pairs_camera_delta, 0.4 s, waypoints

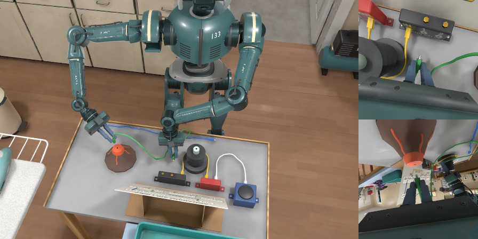R -301 86 1475, 69 73 4, 63 -62 47, 14. L -26 165 1528, 10 81 58, -98 -1 19, 14. Base. Camera 1393, -1 -59 -80

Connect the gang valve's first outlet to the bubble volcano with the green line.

R: position x=+6 y=+6 z=-2 rotation rx=-0.7 ry=+1.8 rz=-0.7 grip=-14 | L: position x=-2 y=+20 z=+1 rotation rx=-0.1 ry=+1.4 rz=+1.9 grip=-14 | base forward=+0 left=+0 turn_left=+0.0
